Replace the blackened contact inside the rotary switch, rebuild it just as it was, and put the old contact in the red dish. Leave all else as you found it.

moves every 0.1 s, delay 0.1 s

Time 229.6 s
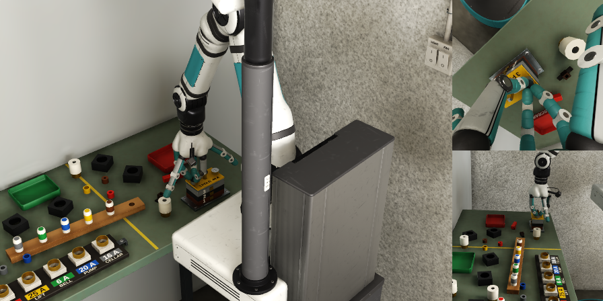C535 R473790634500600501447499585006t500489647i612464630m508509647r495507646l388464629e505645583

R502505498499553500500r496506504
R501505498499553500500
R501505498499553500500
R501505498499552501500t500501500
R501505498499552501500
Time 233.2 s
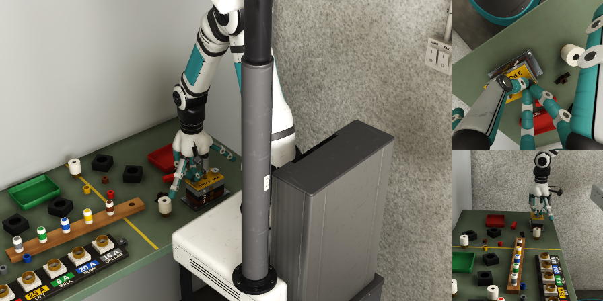C535 R473789634500600500416500555007t500489647i612464630m507509647r492510647l388464629e505645582

R501500500500449500500
R501500499500449500500
R501499499500448500500
R501499500500448500500
R501500500500449500500
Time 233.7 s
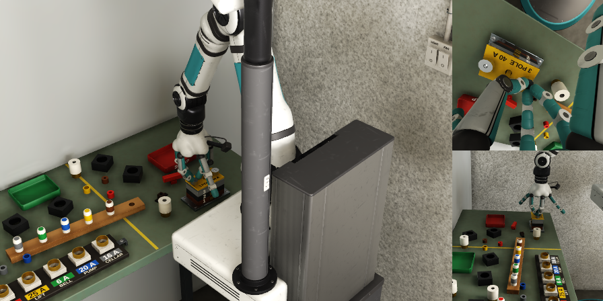C535 R473789634500600500405500469007t500489647i612464630m507509647r492510647l388464629e505645582

R501500500500449500500
R501499500500448501500
R501499499500448501500
R501499499500449500500
R501502500500459500500
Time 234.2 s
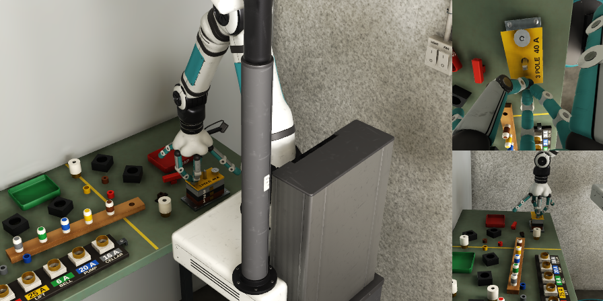C535 R473789634500600500483500401007t500489647i612464630m507509647r492510647l388464629e505645582

R501506500500479500500
R501507500501504500500
R501505500501530500500
R500505500500547501500
R500505501500553501500m500501502
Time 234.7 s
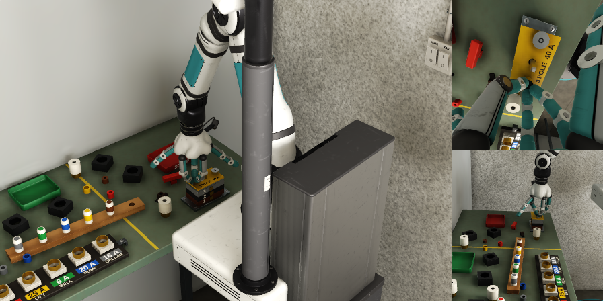C535 R474790634500600500491500400007t500489647i612464630m507508645r492510647l388464629e505645583

R501505501500553500500m499502502r501499500
R501505501500553500500
R501505501500553500500
R501505501500553500500m500503502r502499499
R501505501500553500500
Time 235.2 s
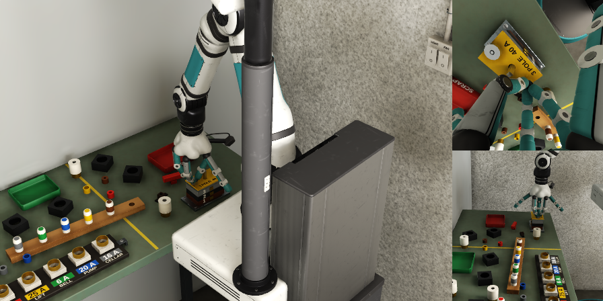C535 R473790634500600500408500461005t500489647i612464630m506507646r493509647l388464629e505645583

R502505500500553500500m500504503
R502505500500553500500m500505503
R502505500499553500500
R502505500499553500500m500506503r501500499
R502505500499553499500m501506503
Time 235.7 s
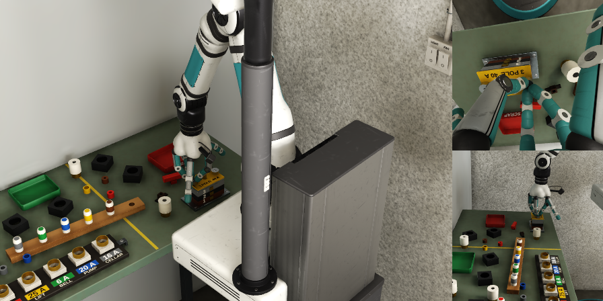C535 R473790634499600500412499548005t500489647i612464630m506507646r493509647l388464629e505645583

R502505499500552499500t500500499m501507503
R502505499500552500500m501507504r501500500
R502505499499553500500m501508504
R503504499499553500500
R503504499499553500500m502509504
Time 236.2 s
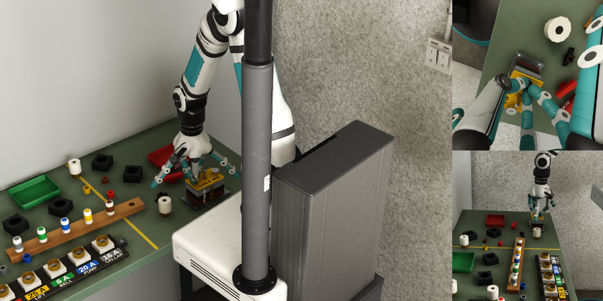C535 R473790634499600501492499600005t500489646i612464630m505507645r492509647l388464629e505645583

R502505498499553500500t500500501
R502505498499553499500m502510505
R502505498499553500500
R502505498499553500500m503510505r502499499
R502505498499553500500
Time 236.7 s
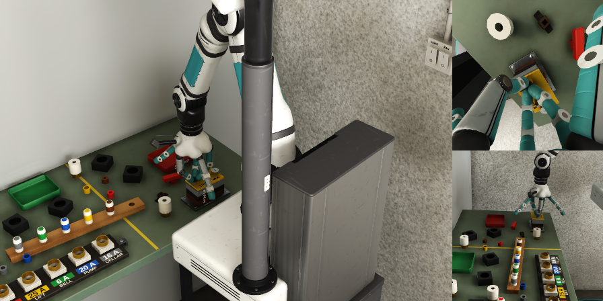C535 R473790634500600501579500561006t500489647i612464630m505507646r492510647l388464629e505645583

R502505498499553500500m503510505
R502505498499553500500m503511505r501499499
R501505498499553500500m503511505
R501505498499548500500
R501505498499529500500m503512505r501497499
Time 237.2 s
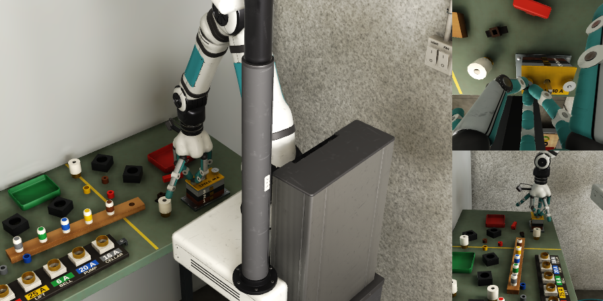C535 R473790634500600501595500467007t500489647i612464630m506507646r493512647l388464629e505645583

Rr501496499
R501505497m502513505r500495498
R501505497500501500500m502514505r500494498
Rm501514505r500493498
Rm501515506
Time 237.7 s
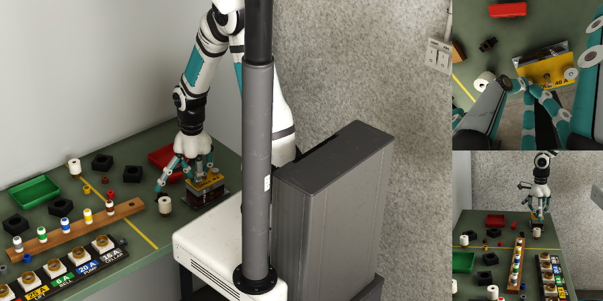C535 R473790634500600500584500445007t500489647i612464630m508507646r494512647l388464629e505645583

R501504498t500498500m502517506r498494498
R501500498t500495500m504521505r495498498
R501497497499496501500t500492499m507525504r492501497
R501496499500478501500t500490500m507510500r493508499
R501497500500460500500t500493500m504497497r496509501
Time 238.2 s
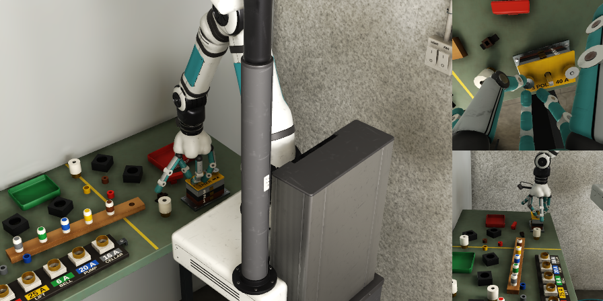C535 R473789634500600500587500452025t500483646i612464630m511527650r489510645l388464629e505645582

R501499500500452500500m501491497r498507502
R501500500500451500500
R501499500500451501500
R499499502500450501500m505493499
R499501503500450500500m509496501
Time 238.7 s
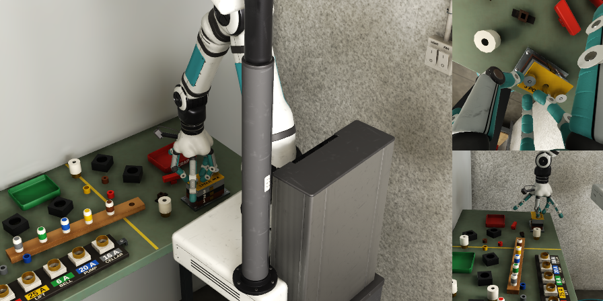C535 R474789633500600500588500548028t500477647i612464630m511518646r486518647l388464629e505645582

R500501501500450500500m503499500
R501499500500451501500m501501501
R502499499500451500500
R501499500500451500500
R500499501500450501500
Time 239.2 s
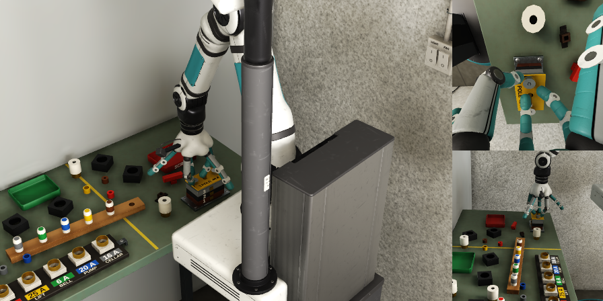C535 R474789633500600500521500598029t500477647i612464630m514518647r484514646l388464629e505645582

R500500502500450501500r501506502
R501501500500451500500r501503501
R501500500500451500500
R501499500500450500500r501500500
R501499500500451500500
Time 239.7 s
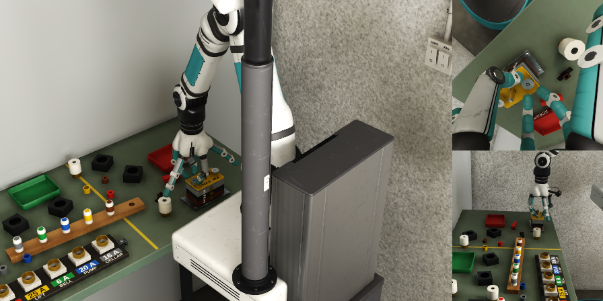C535 R473789634500600500426500567030t500477647i612464630m514518647r487519647l388464629e505645582

R501499499500451500500
R501499499500451500500
R501501500501455500500
R501505500501474500500
R501508499500492500500
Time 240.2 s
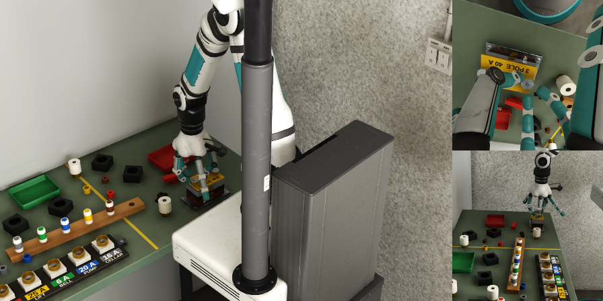C535 R473790634500600501400500496030t500477647i612464630m514518647r487518647l388464629e505645582

R501508499
R501505500
R501502500
R501500500
hold
Rr499500500
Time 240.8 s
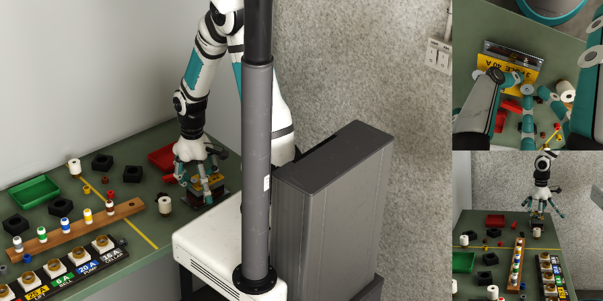C535 R473793634500600500400500494030t500477647i612464630m514518647r487518647l388464629e504646585

Rt500503500i501500499m498498500r501498500
Rt500506500m496495500r503495500
Rt500509500m494492500r506492500
Rt500506500m496495500
Ri502499498m496495499r502497499
Rt500511494i501499499m493492494r506492495l500500501
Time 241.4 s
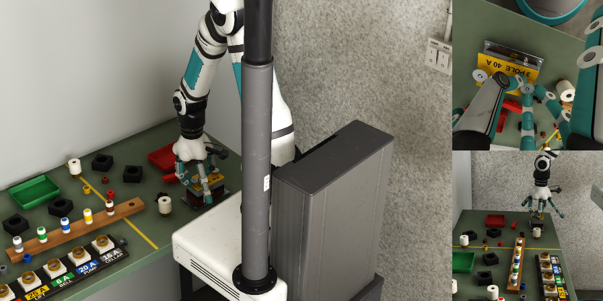C535 R473792634500600500400500494018t500483648i611464631m510513648r490514648l388464629e504646584

Rt500525482i499500501m485481484r514481484l502501502
Rt500534472i495502504m481474476r519474476l506502505
R501500500500505500500t500535470i492503506m479473474r520472474l506502505
R501499500500523500500t500536468i494502505m478472472r521471472l506502505
R501499500500542500500t500536467i494502505m476472470r521470471l506502505
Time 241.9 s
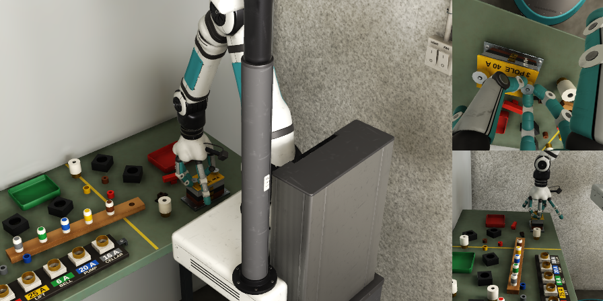C535 R473793634500600500400500509014t500486646i605466636m511510647r492513646l393465634e504646585

R501499499500550500500i494502504r519469471l506502505
R501499499500551500500i494502504m474473470l506502504
R500499499500550500500t500536468i496501503m473474470l506502504
R500499499500549500500i494502503m472475470l507502504
R500498500500534500500i496501503m469477469r516467471l507502504
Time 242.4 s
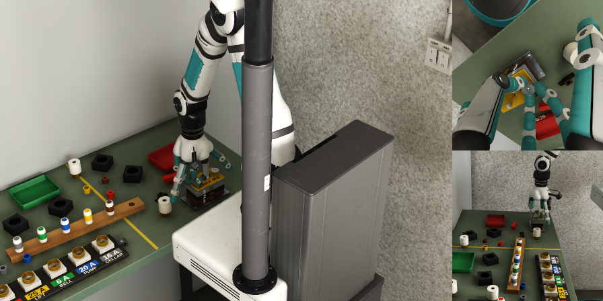C535 R474793634500600500442500581015t500487645i599468640m515507646r495515646l401468640e504646585

Rt501535469i499500501m467479470l507502504
R500498501500502500500t501535469i498500501m467482472r513464471l507502504
Rt501535469i502499498m469485475r514464469
R502499501500500501500t501531475i503499498m475483478r514467474l503501501
Rt500514491i505499497m488494493r506485492l499500499
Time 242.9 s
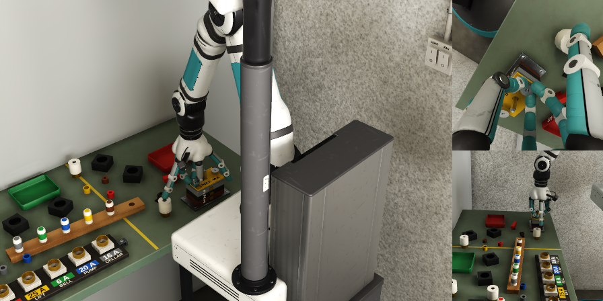C535 R473793633500600500460500592012t500487645i593469644m513504644r495516646l410471645e503646585

Rt500499500i503499498m501500500r501500500l497499498
Rm500501500r500501500
Rr499501500
Rt500500499m499501499
Rt500499499m499502499r498501500
Rt500494500i504499497m501508500r495504500l495498497
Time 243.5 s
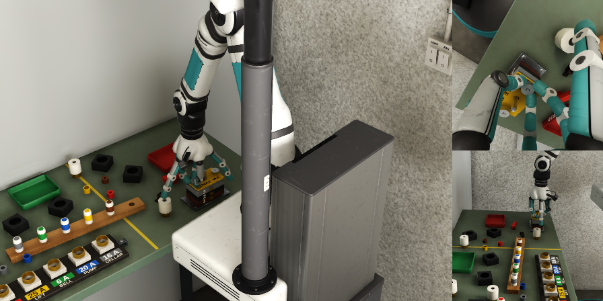C535 R473793634500600500460500592018t500484646i597468642m516505645r495518646l408470643e504646585

Rt500489500i510497493m504514501r490507500l490497494
R502497500t500488501i510497493m506517501r489507500l488496492
R501495500t500493501i510497492m501513502r493503501l489496493
R501490500t500498501m498507502l491497494
R501484500m497502501r499499500l493498495
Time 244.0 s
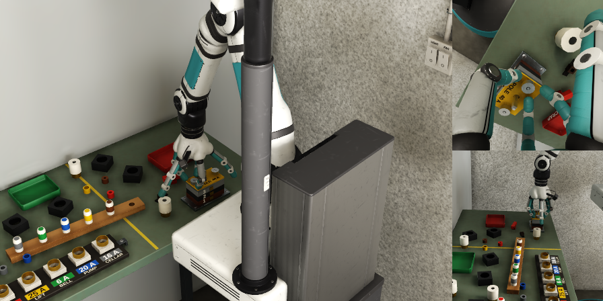C535 R473792634500600500460500592041t500472646i607465635m520521645r484524646l397466636e504646584

R497484505i506498494l494498495
R492489512
R487498521i505498495
R482505528500499500500
R478512532i502499498
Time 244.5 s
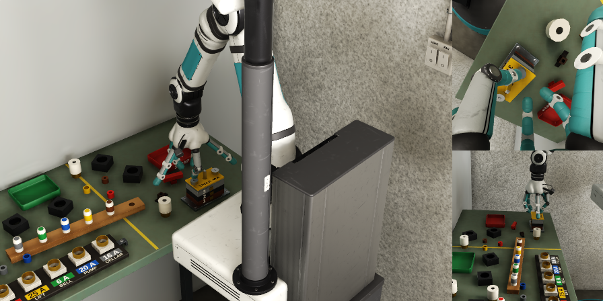C535 R470786639500600500460500592040t500472647i609465633m517523647r483523646l388463630e504646584

R476517534
R479521530
R485521523
R491519514i504499496
R496516506
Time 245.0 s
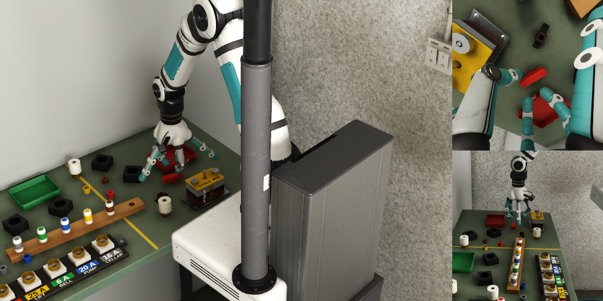C535 R457797656500600500459500591040t500472647i608465633m517523647r483523646l388463630e493658601

R500509502i503499498
hold
Ri504499496
hold
R500500499t500501500m499499500
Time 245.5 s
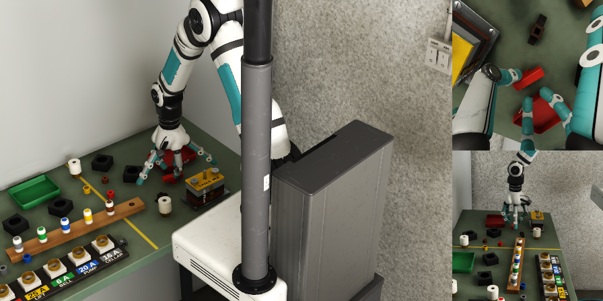C535 R457801658500600500459500591040t500472647i610464631m517523647r483523646l388463630e492659603

R500505498t500505500m497496500r502497500
R500511498t500508500m495494500r504494500
R500513498t500510500m494492500r506491500
R500511499t500511500m493491500r507490500
R501507500t500506500m493491500r507490500
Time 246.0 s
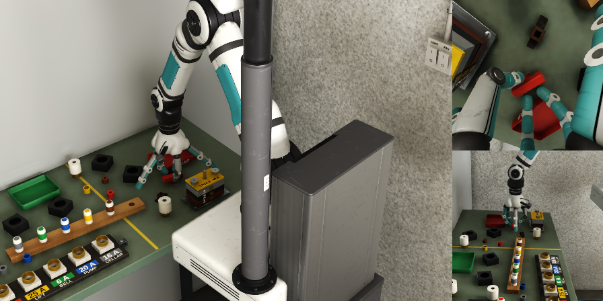C535 R456805657500600500459500591027t500480647i612464629m513518647r486518647l388463630e490661605

Rt500506500m496495500r503496500
Rt500503498m499498498r501499498
R501499499t500508495i497501503m498496496r502497496l502501501
R501494499t500512493i494502505m496492494r505493494l505502504
R502487499t500512493r505491495l506502505
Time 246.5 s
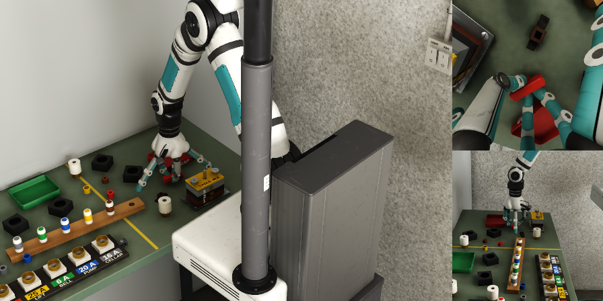C535 R456807657500600500459500591016t500485647i612464630m509513647r491514647l388464630e489662606

R506478496500499500500i494502505m496491495l506502505
R511471492500497500500i494502505r503491496l506502505
R520466486500494500500i494502504l506502505
R528464480500492500500i494502504l506502504
R532466477500491500500i494502504l506502504
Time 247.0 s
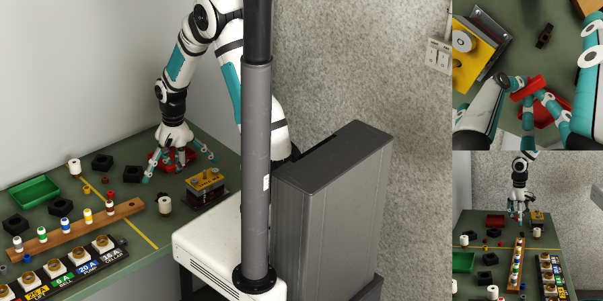C535 R463792652500600500453499588014t500486646i602467638m508513647r491513646l398467638e499651593

R534471476499490499500i493502504l507502504
R532478477499490499500i493502504l507502504
R527486481500492500500i493502504l507502504
R519496487500495500500i494502503l506502503
R511504493499497499500
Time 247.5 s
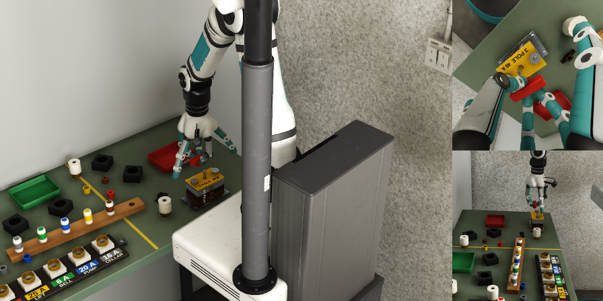C535 R478780641499600501440499580014t500486646i593470643m508513647r491513646l406470643e510643579

R504505497
hold
hold
Rm497490495r502490495l501500500
hold
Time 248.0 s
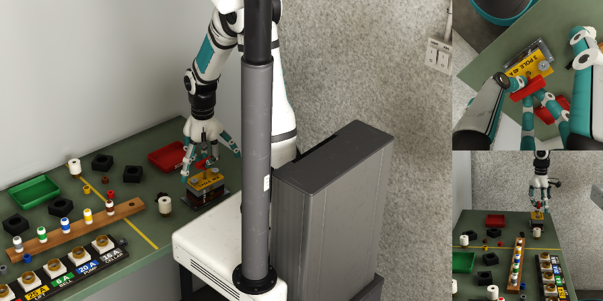C535 R481782639500600500438500578014t500486646i590471645m508513647r491513646l410471645e510643579

R501502500
R500505500500499500500
R500507500
R500507500
R501505500
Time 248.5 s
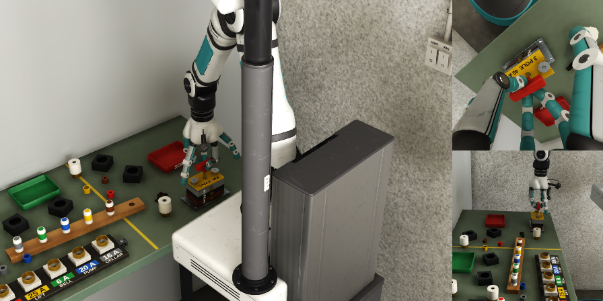C535 R480784640500600500437501578014t500486646i590471645m508513646r491512646l411471645e509644581

hold
hold
R501501499
R501503500t500521487i503499499m493483490r507484490l496499498
Rt500532474i504499498m486474479r514475480l495499498
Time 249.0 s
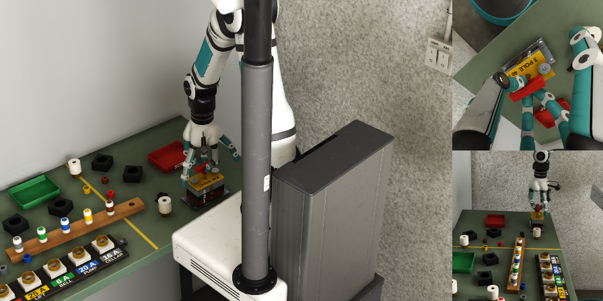C535 R480786640500600500437500578014t500486646i590471645m508513646r491512646l411471645e509644582

R501501499t500538466i502499499m482470472r518470473l497499499
R501502499i499500500l501500501
R501503500i498501501m484470473
R501506500i498501501r516470473l503501501
R502510500i498501501l502501501
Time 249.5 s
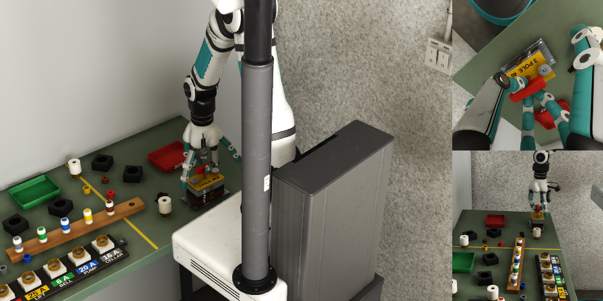C535 R480787640500600500437501578011t500487645i591470644m507512646r492512645l409470644e508645583

R501512500m481471472r519472473
R501512499
R502512500
R502511500500500500500
R501507500
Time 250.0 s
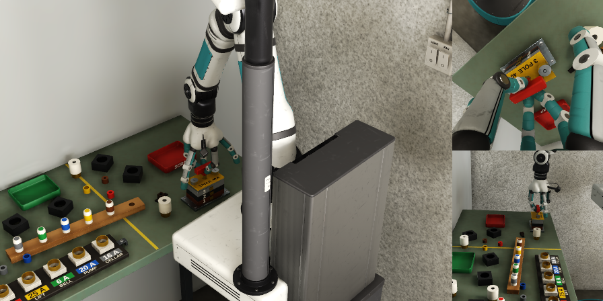C535 R480787640500600500437500578011t500488645i589471645m506512645r493512645l410471645e508645584

R501502500
R502499500
R502497500
R501496500
hold
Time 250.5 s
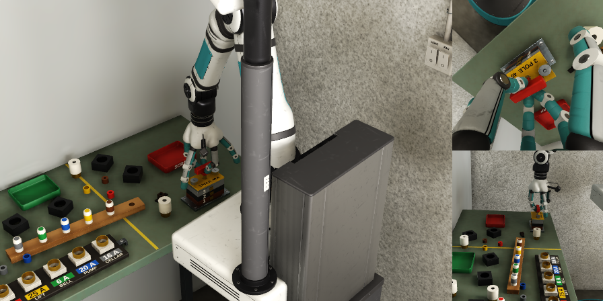C535 R480787639500600500437500578011t500488645i589471645m506513646r493513645l411471645e508645582

hold
R501497500t500520486m490484488r510484488
R502498500t500500499m500499500r500499500
Rt500499500m500501500r500501500
hold
Rt500500499m500500499r500500499
R501499500m500500499r499500499
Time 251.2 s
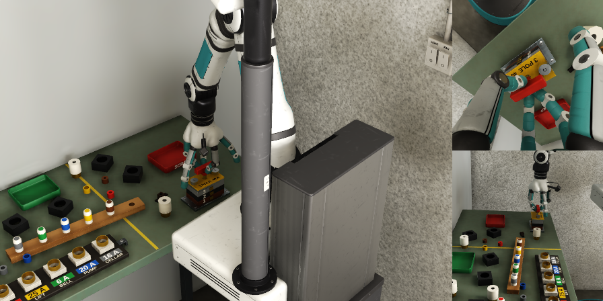C535 R480786640500600500437500578017t500485645i589471645m508515646r492515646l411471645e508644582

Rt500496499i502500499m503503499r497503499l498500499
R501498499t500491500i511496494m506506499r493506500l488496493
R501497499t500490501i516495491m506505500l487496492
R501494499t500494501m505503501r496503501l487496492
R501487500t500498501i512496491l488496492
R500481500i509497493l491497493
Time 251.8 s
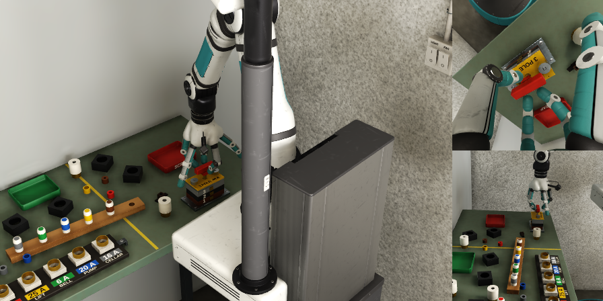C535 R480783640500600500437500578033t500475646i605466636m514520646r486520646l395466636e510643580

R495482499l492497493
R487488499i504499496
R476496500500499500500i502499498
R467504500
R459513500
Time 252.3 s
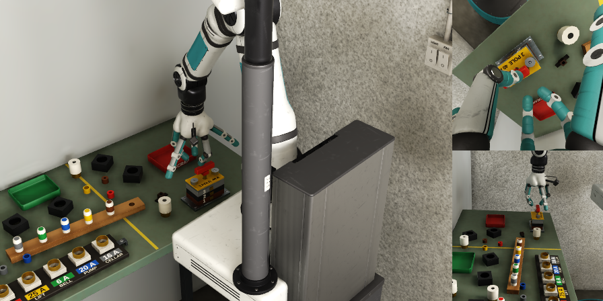C535 R472778639500600500437500577033t500475646i612464630m515520646r486520646l388464629e509643577

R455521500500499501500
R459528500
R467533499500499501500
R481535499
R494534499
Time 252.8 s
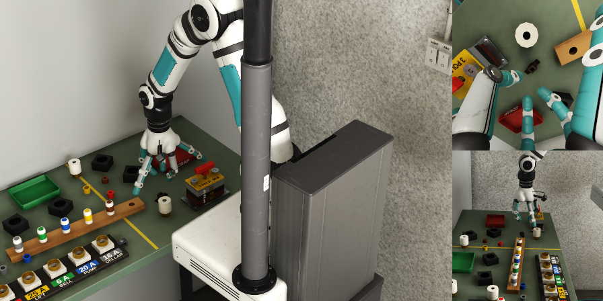C535 R451793639501600500435500576033t500475646i613463629m515520646r486520646l388463629e494651589

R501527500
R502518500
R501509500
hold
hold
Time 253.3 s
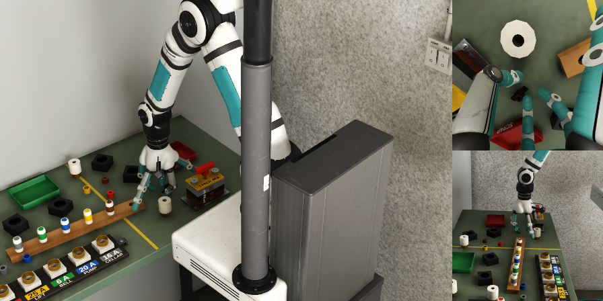C535 R450804639500600500435500576033t500475646i613463629m515520646r486520646l388463629e487657596

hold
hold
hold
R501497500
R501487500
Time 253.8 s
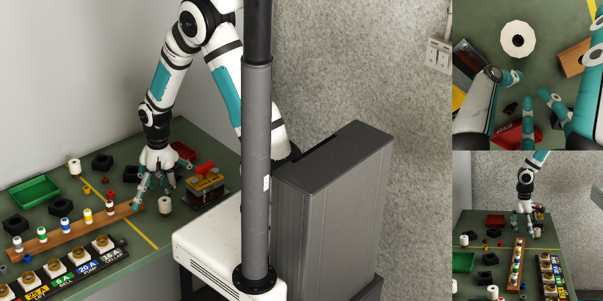C535 R450804639500600500435500576033t500475646i613463629m515520646r486520646l388463629e487657596

R502476500
R503475502
R504481506
R508492517
R513503528499501500500
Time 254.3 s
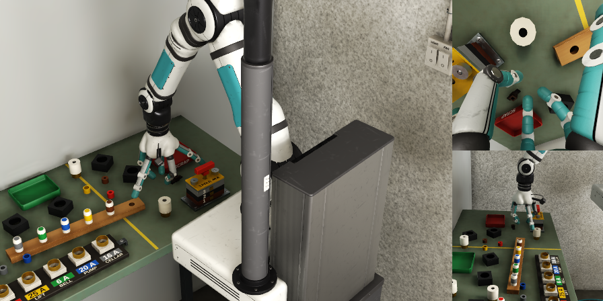C535 R451794641500600501435499576033t500475646i613463629m515520646r486520646l388463629e492652591

R516513533499502500500
R516519532500502500500
R512520523
R507516512
R503509505
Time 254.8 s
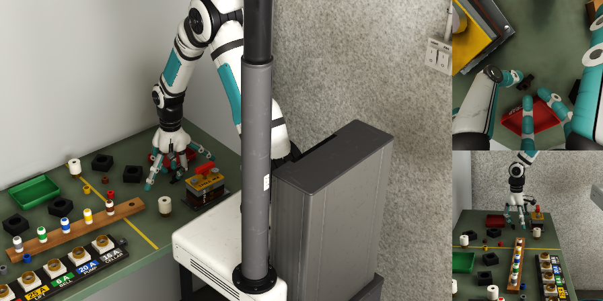C535 R458803657500600499437500578033t500475646i613463629m515520646r486520646l388463629e492659603

hold
R501499499
hold
R501499500
R501500503500502500500
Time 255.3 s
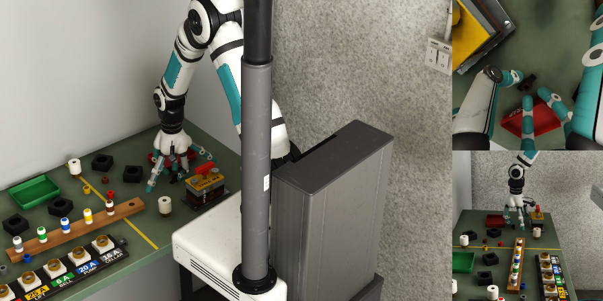C535 R458804657500600500437500578033t500475646i613463629m515520646r486520646l388463629e491661604

R501501506500504500500
R501504505
R501507501500501500500
R501508499
R501508499
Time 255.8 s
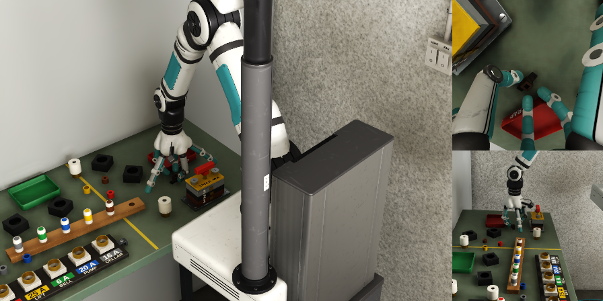C535 R458807659500600500440500580033t500475646i613463629m515520646r486520646l388463629e491663606

R501505500
hold
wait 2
Rt500503500m498498500r501498500
Rt500506500m496495500r503495500
Rt500509500m494492500r505493500
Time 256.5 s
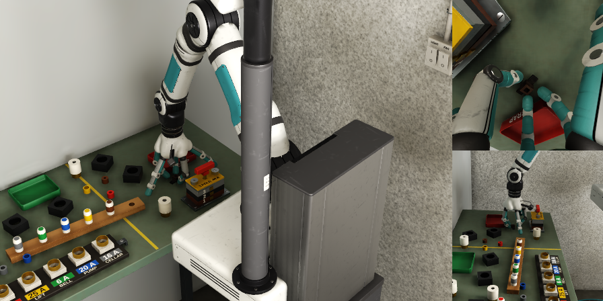C535 R458809659500600500440500580031t500476646i613463629m514519646r486519646l388463629e490664608

Rt500504500m498497500r502497500
Rt500504498i498501502m498497498r502497498l502501502
Rt500501500i500501500m499499500r500499500l499500500
Rt500504501m498497501r502497501
Rt500503501i501500499
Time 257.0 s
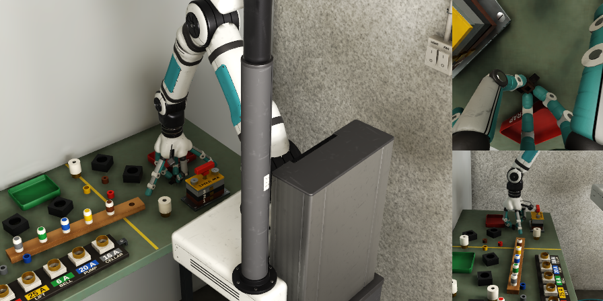C535 R458809659500600500440500580018t500483646i612464630m510514646r489514646l387463629e490664608

Rt500503500i501499499m498497500r503497500
Rt500502498i500499500m498498498r501499498
Rt500506496i495501504m497495496r503496496l502500501
Ri494502505m496495496l506502505
R501496500t500506497i494502505l507502506
